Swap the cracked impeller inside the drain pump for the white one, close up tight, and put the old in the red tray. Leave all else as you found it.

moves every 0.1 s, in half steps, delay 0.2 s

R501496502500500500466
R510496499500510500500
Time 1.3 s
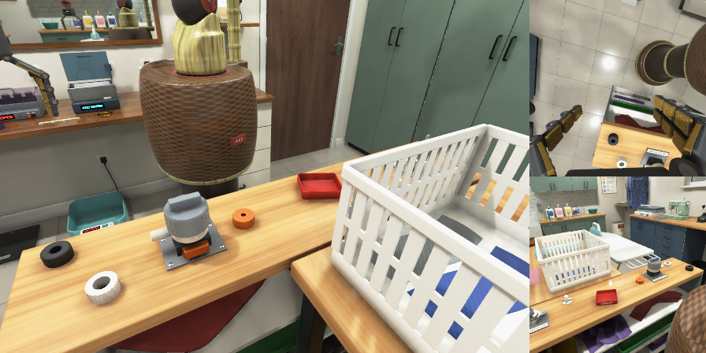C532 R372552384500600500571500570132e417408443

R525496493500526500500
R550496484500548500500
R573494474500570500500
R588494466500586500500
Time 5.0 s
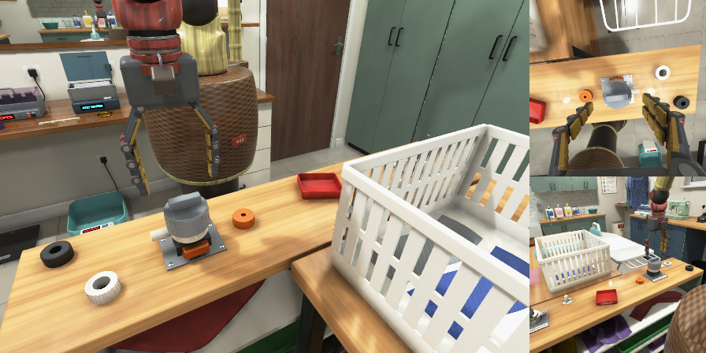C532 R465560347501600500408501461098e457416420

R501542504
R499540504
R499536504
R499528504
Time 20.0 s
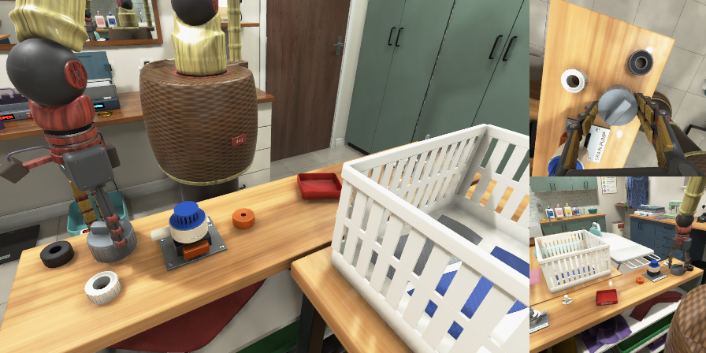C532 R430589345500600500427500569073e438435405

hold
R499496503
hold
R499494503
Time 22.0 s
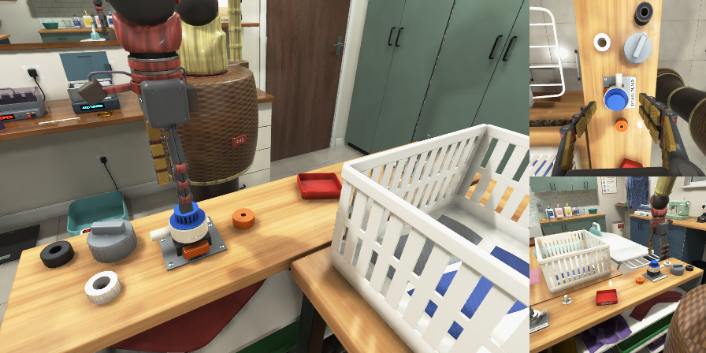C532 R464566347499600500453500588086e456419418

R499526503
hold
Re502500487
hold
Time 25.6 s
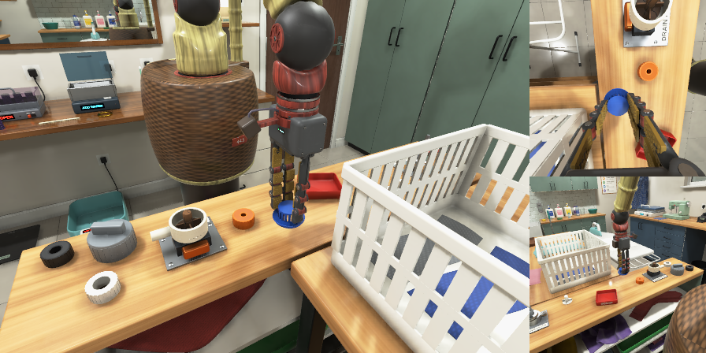C532 R512578353500600500454499589040e483429414

R498514501
hold
R499498503
hold
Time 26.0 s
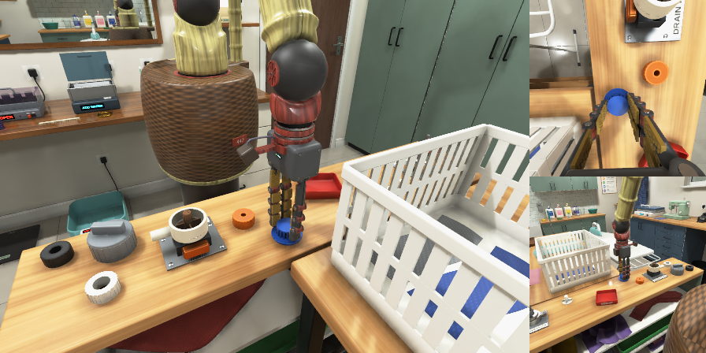C532 R511589353501600500454500589040e484436410

R499498503500500500515
hold
hold
hold
hold
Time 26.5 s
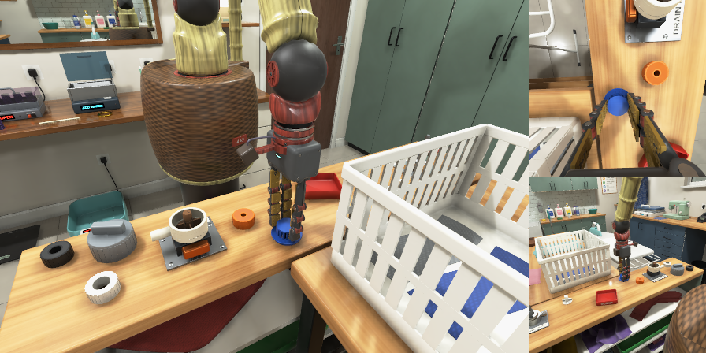C532 R511589353500600500454500589041e484436409

hold
R501490502
R501456502
R499420503
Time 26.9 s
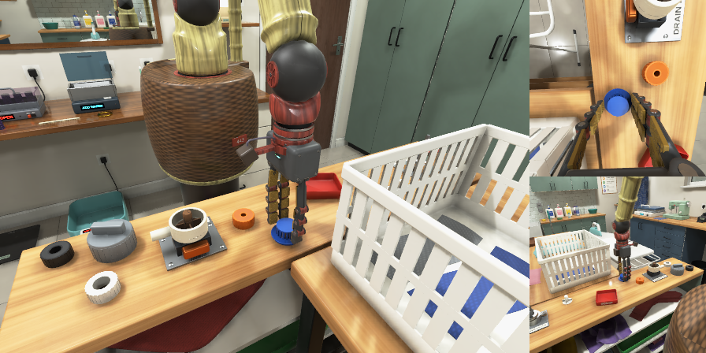C532 R511589353501600500454500589055e484436409

R487400500
R472406499
R447442495
R425480491
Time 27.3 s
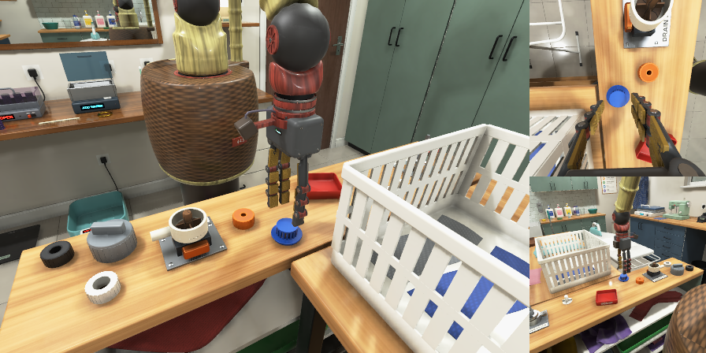C532 R510576353501600499454501589055e481427415

R409500488
R404498486
R400496489
R401496491
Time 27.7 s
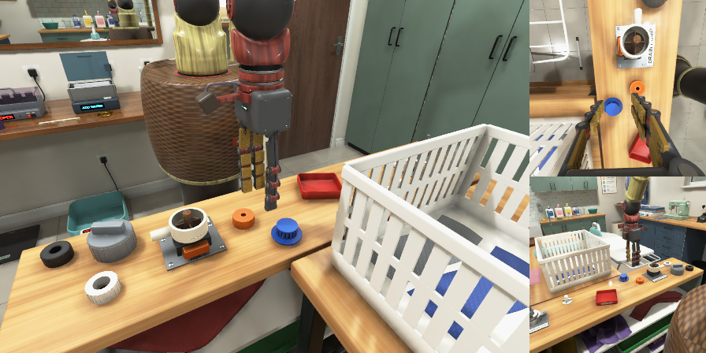C532 R496569351501600500454501589055e472422417

R408496493
R416496492
R439498494
R463500496
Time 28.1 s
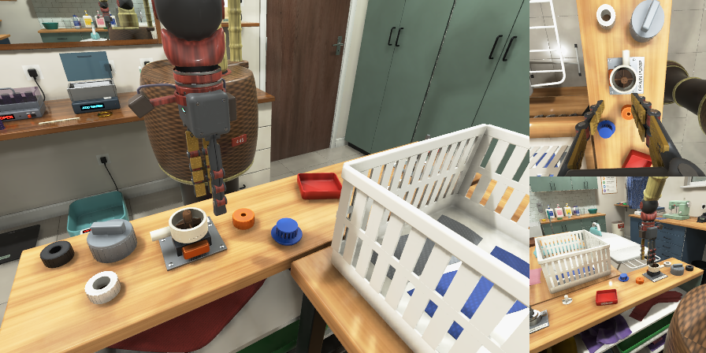C532 R475569348501600500454501589055e462421416

R485510499
R496522501
R499530504
R501528504
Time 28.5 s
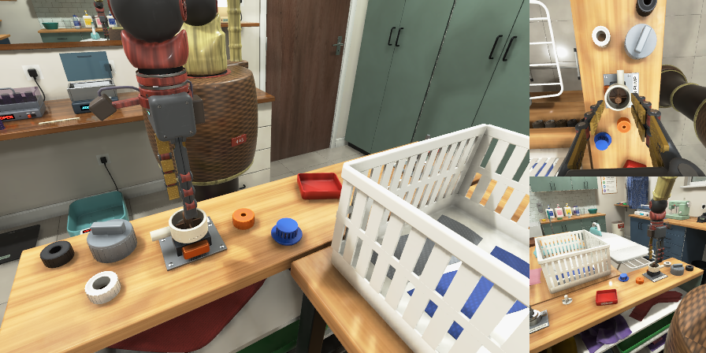C532 R466569346501600500454500589055e457422415

R499516504
hold
hold
hold
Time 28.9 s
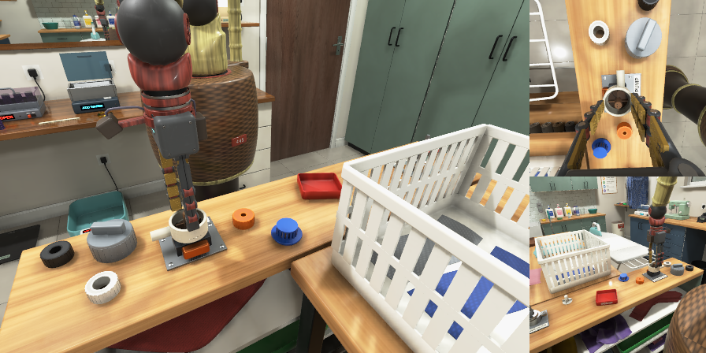C532 R466576346500600500454500589055e458425412

R501496502
hold
R501496502500500500460
R499496504500500500460
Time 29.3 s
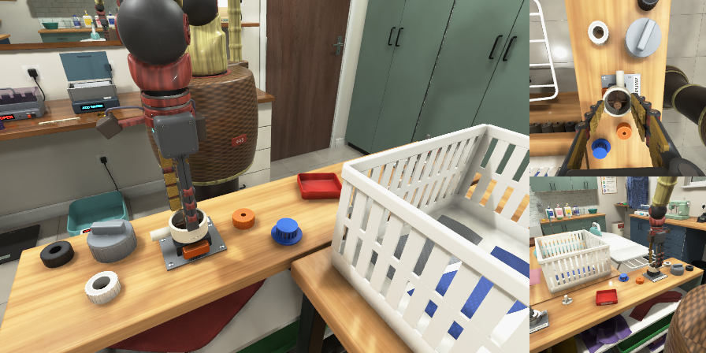C532 R466576346500600500454500589055e458425412

R499496504498500501460
hold
R501496502500500500500
R501496502500500500460
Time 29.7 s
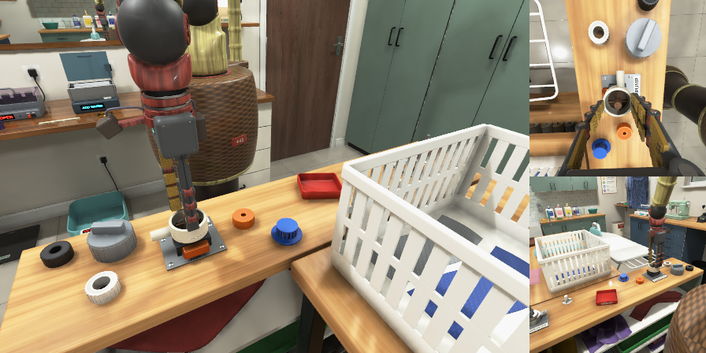C532 R466576346500600500454500589055e458425412

R501498502500500500460
R499498504500500500461
R499496504
hold
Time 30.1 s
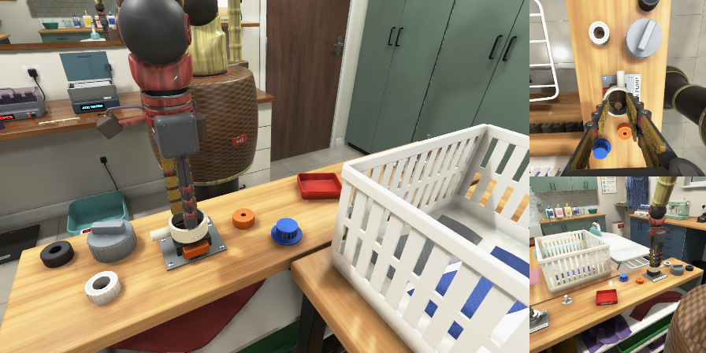C532 R466576346500600499454500589031e458425412

hold
hold
hold
hold
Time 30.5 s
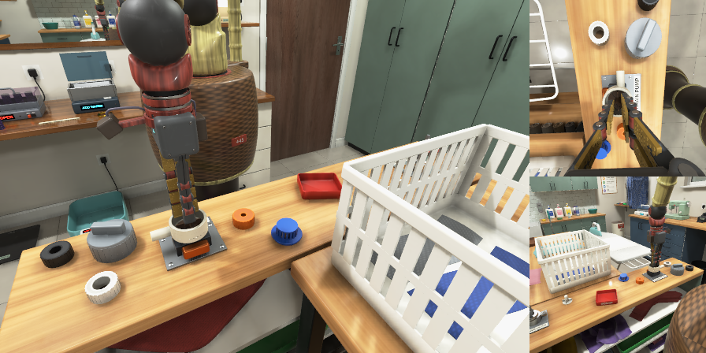C532 R466576346500600500454500589014e458425412

R501492502
R501486502
R501478502
R501468502
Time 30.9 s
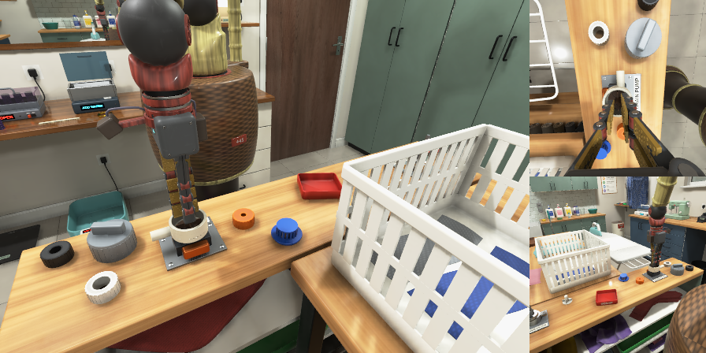C532 R466576346500600500454500589014e458425412

R499456503
R499448503
R501440502
R499454504
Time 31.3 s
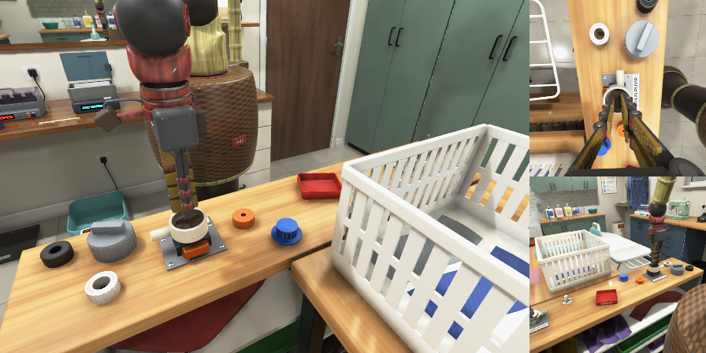C532 R466572346500600500454500589014e458423414

R506484506
R515490512
R534486524
R558486543
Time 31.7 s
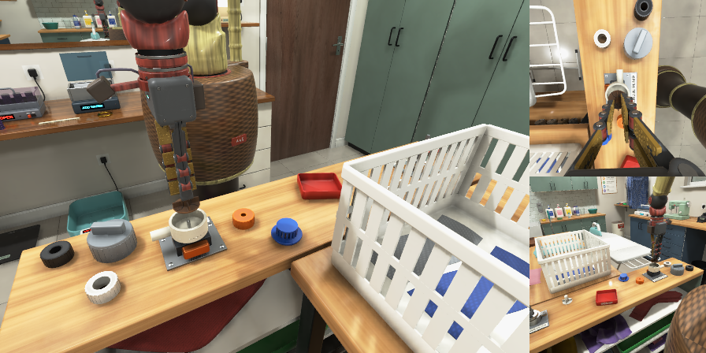C532 R467565347500600500454500589014e457419418

R574494558
R582496564
R585496561
R585498559
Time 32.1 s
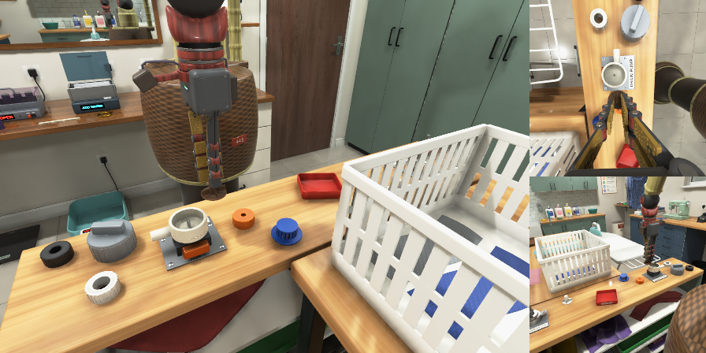C532 R479563356500600499454501589014e463416423

R585498559
R585496561
R584496563
R584498563
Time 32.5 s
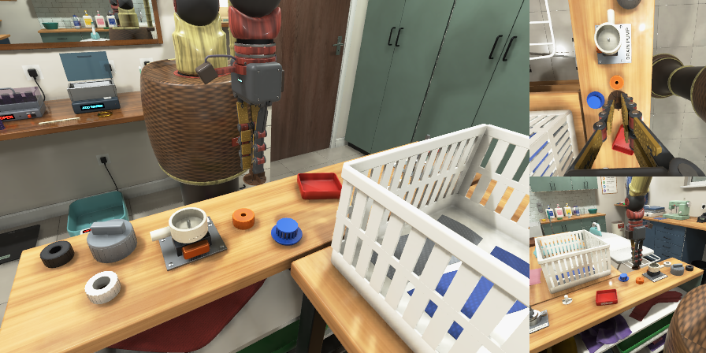C532 R498563368499600499454501589014e471413429

R585498561
R585496561
R582510558
R579534555
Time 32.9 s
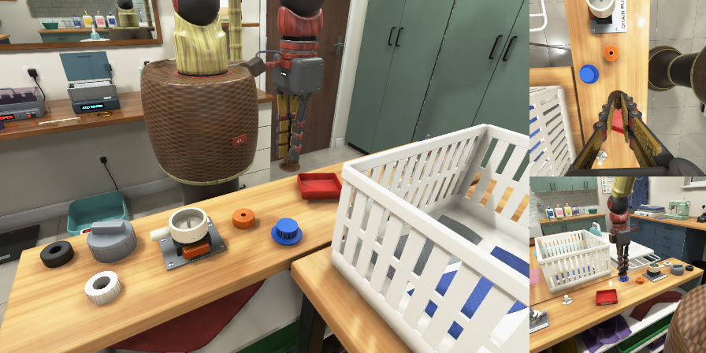C532 R516563381499600499454501589014e480412436

R565556545
R543562531
R521548518
R505520507
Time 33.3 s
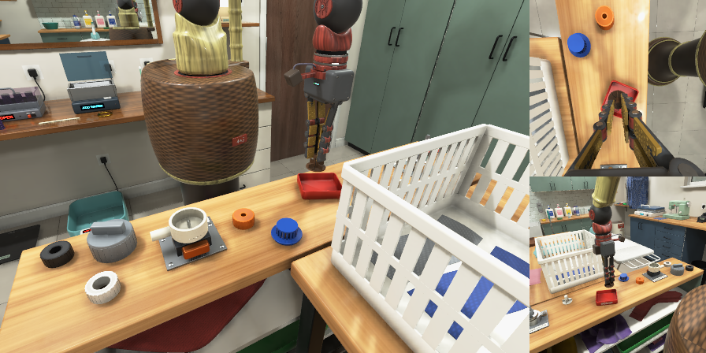C532 R532572392499600499454500589014e490416438

hold
hold
hold
hold
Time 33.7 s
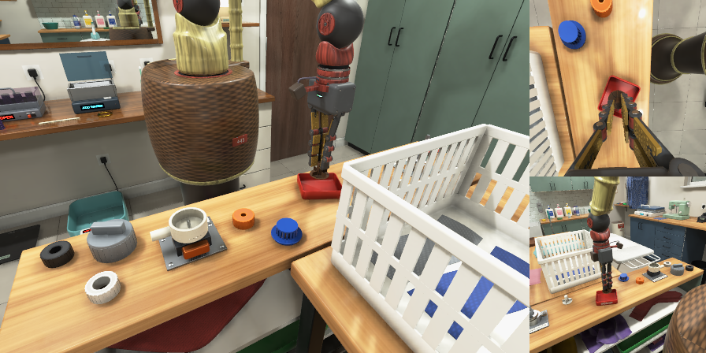C532 R533576393500600500454501589014e494419436

hold
R497500499
hold
R497498499
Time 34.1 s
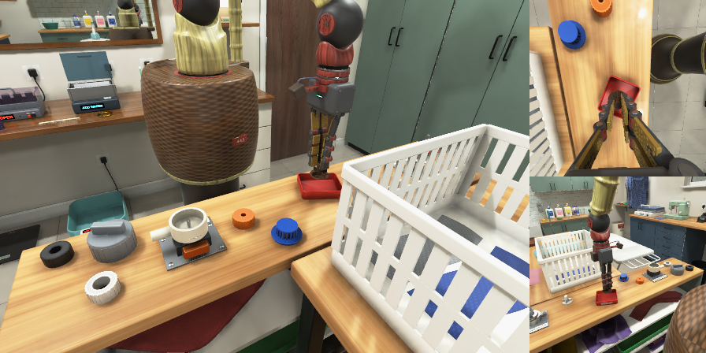C532 R533576393500600500454500589014e494420436

hold
hold
R501508504
R505522507e522518486
R505532507
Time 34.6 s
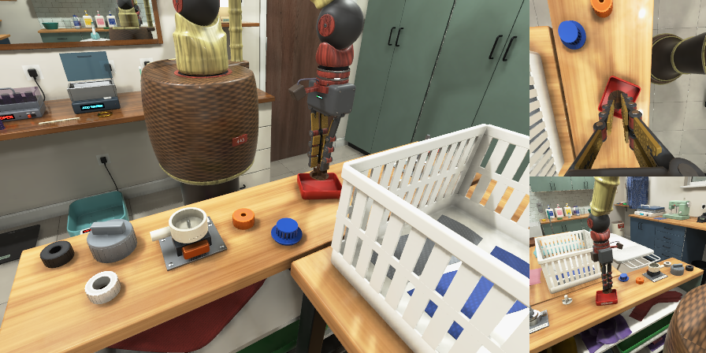C532 R533577393500600500454500589014e494420436

R503532503
R497530503
R496522501
R496512501
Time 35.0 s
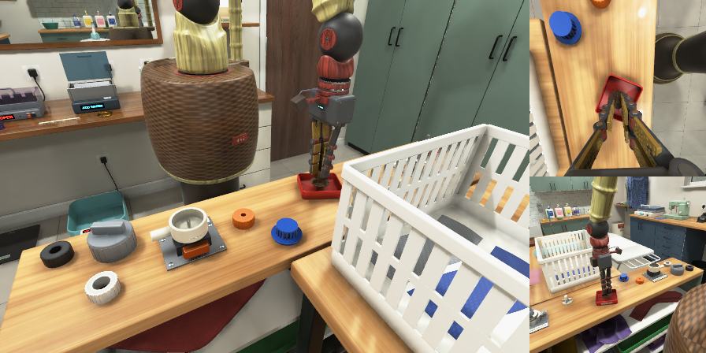C532 R535582394500600500454500589014e498424433

hold
hold
hold
hold
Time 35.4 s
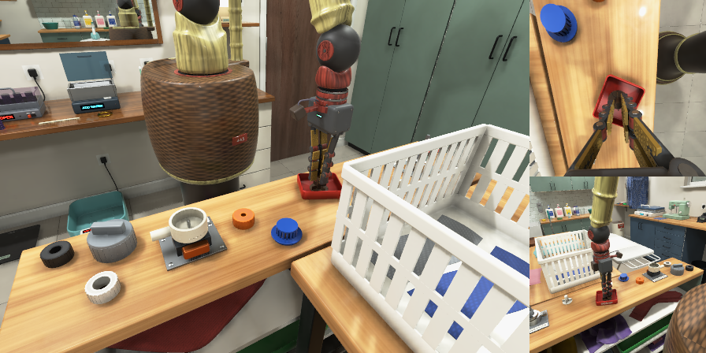C532 R535587394500600500454500589014e499426432

hold
hold
R496496501
hold
hold
R498496501
R498496501500500500528
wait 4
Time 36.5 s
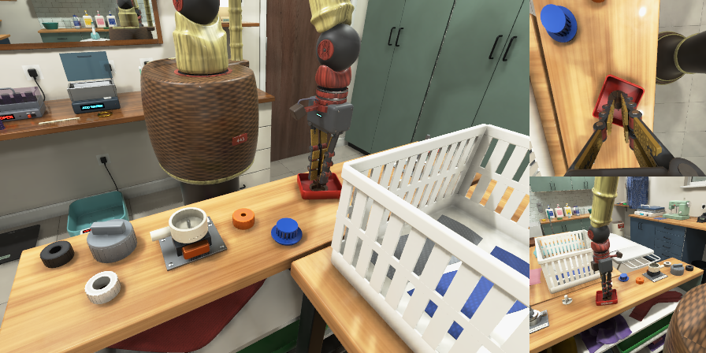C532 R534586394500600500454500589014e499426432

hold
hold
hold
R497494499
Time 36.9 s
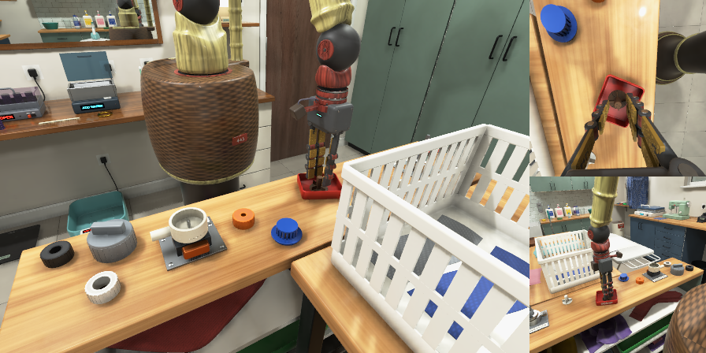C532 R534586394500600500454500589039e499426432

R497472499
R500448500
R511434500
R523440500
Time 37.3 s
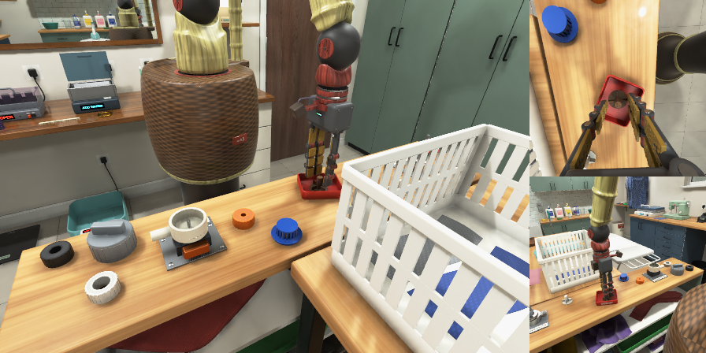C532 R534585394500600500454500589042e498425432

R552462498
R577486496
R592498495
R596500495
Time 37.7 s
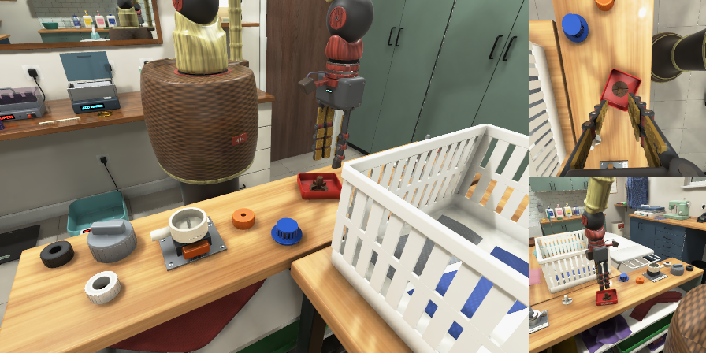C532 R540573394501600499454501589042e497419437

R597496497
R593498499
R590506497
R582518496
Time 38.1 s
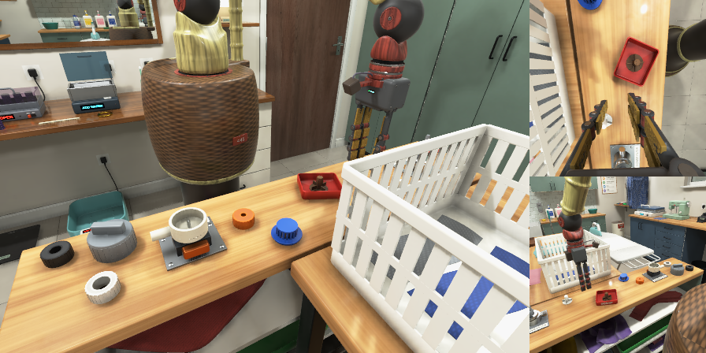C532 R561574393499600500454500589042e508425437

R561524497
R535524498
R513512500
hold
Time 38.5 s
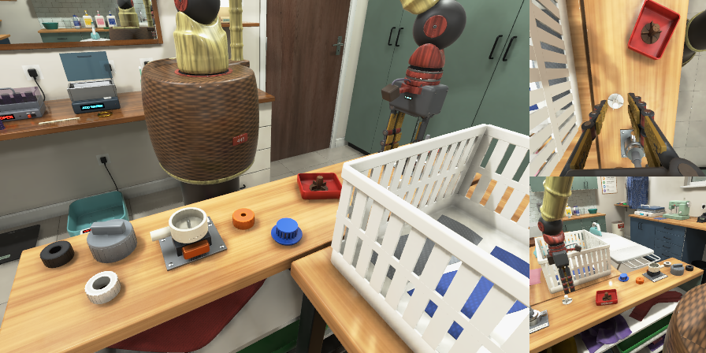C532 R579577392499600500454500589042e518434436

hold
hold
R505506502
R510514505
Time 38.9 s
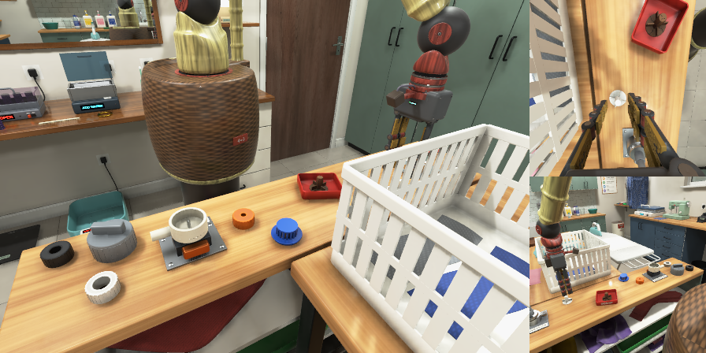C532 R581579392500600500454500589042e520435435

R508522506
R503524501
R496526501
R494520502
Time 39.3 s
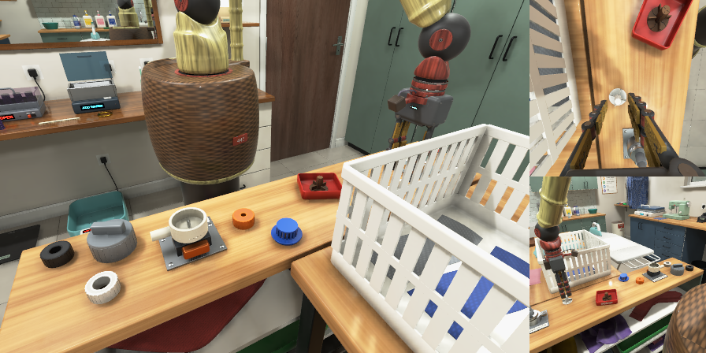C532 R583582393500600500454500589042e522438435

R496510501
hold
hold
hold
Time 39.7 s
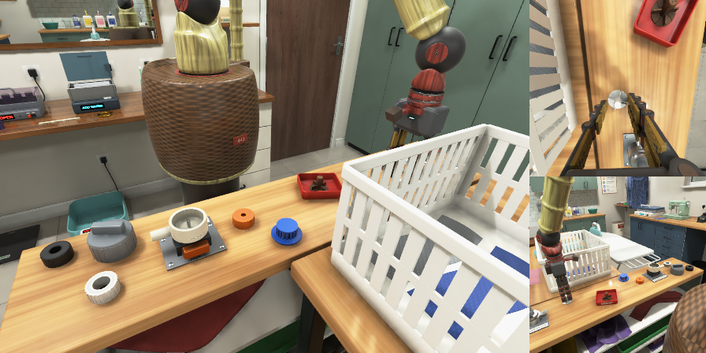C532 R583587393500600500454500589042e523441434

R496496499500500500460
R496496499500500500460
R498496501500500500460
hold
R498496501500500500463
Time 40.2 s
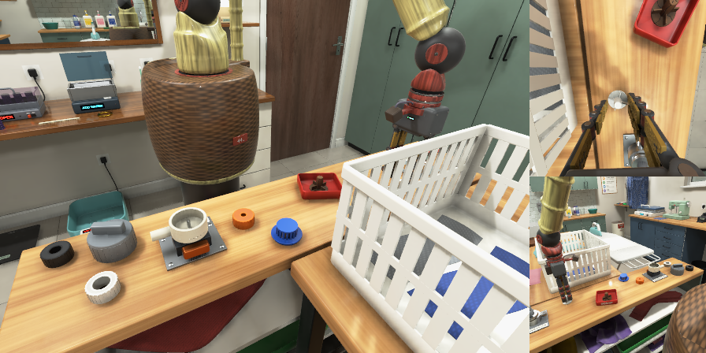C532 R583587393500600500454500589040e523441434

hold
hold
hold
hold
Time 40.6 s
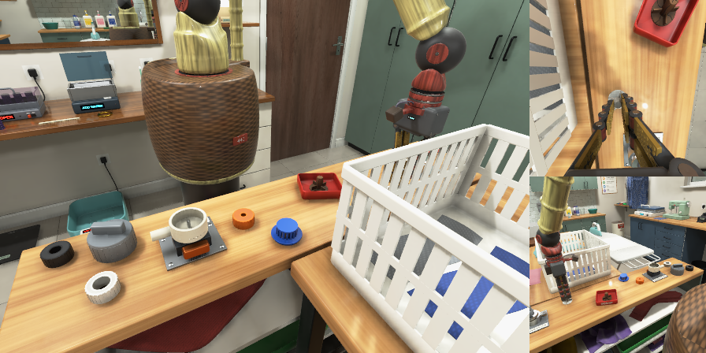C532 R583587393500600500454500589014e523441434

hold
R496490499
R496478499
R498456501
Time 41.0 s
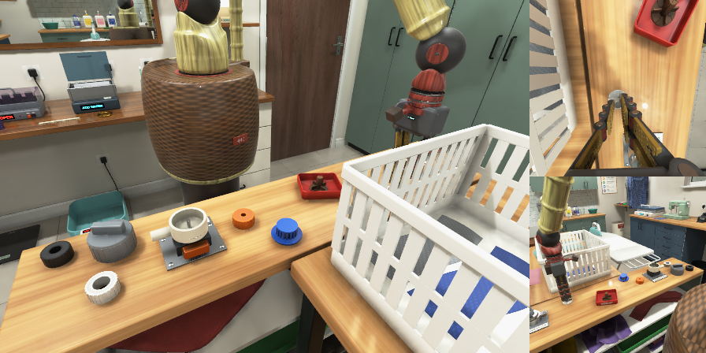C532 R583587393500600500454500589014e523441434

R498430501
R490410497
R478406491
R453422483
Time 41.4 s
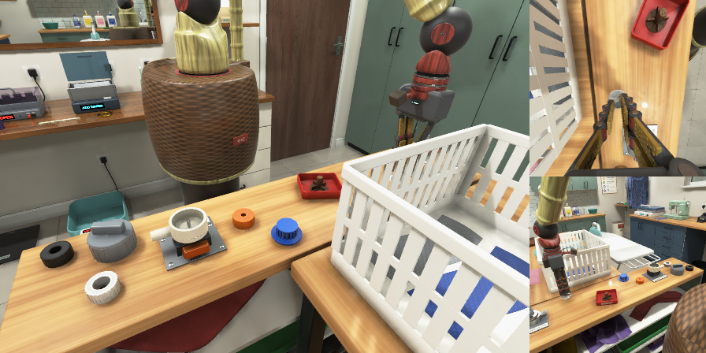C532 R583577393500600499454501589014e520436436

R428446471
R406470463
R396486459
R392494458
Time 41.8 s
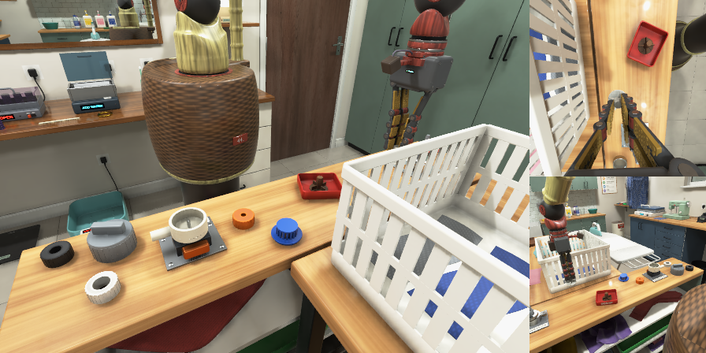C532 R571562389501600500454501589014e511424438

R392498460
R392498460
R392498460
R392496458
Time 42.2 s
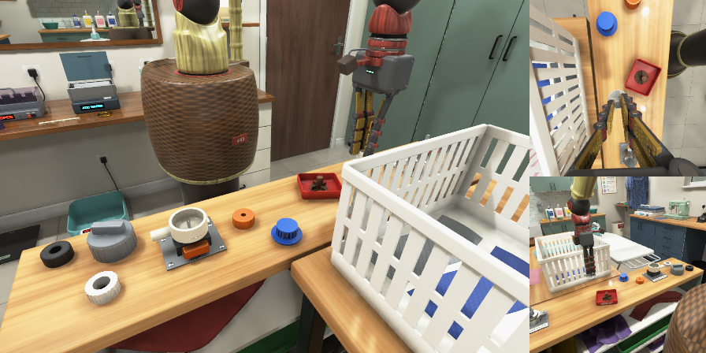C532 R549562380501600500454500589014e499419435

R392496458
R392496458
R392498458
R393498457
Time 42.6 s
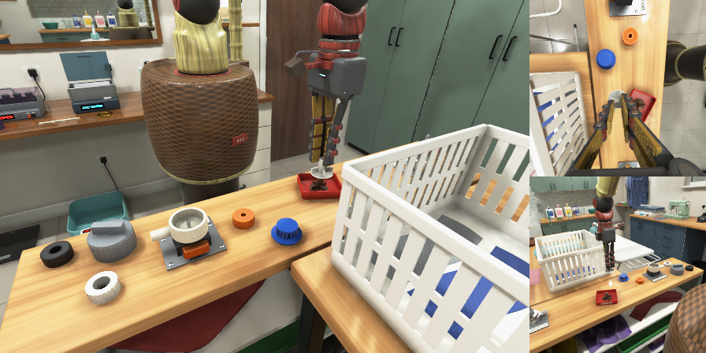C532 R529562372501600500454500589014e487416431

R393498457
R394498459
R394496459
R394496459498500501500
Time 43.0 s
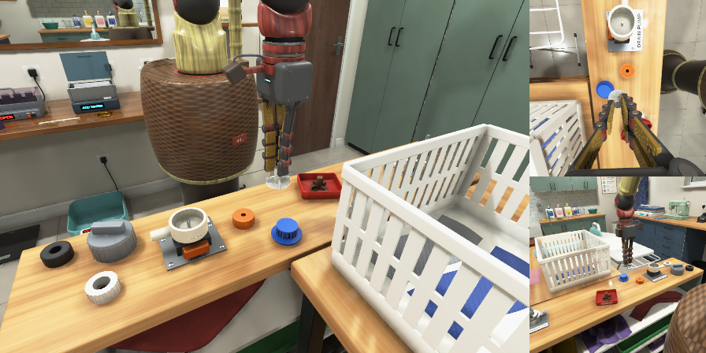C532 R504562361501600500454500589014e476415427

R394496459
R397498461
R401496461
R419506470
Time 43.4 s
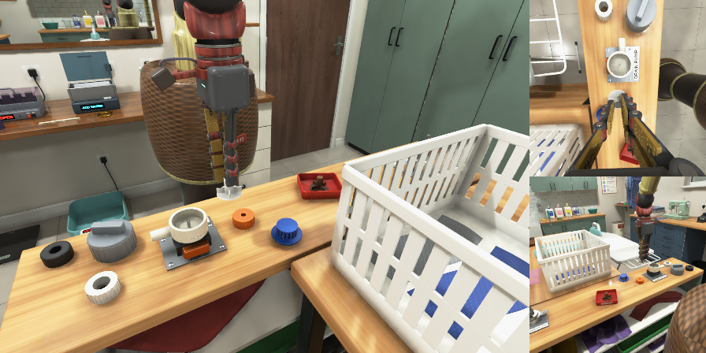C532 R481562353501600500454501589014e466416423

R446520479
R471534491
R492536496
R499528503
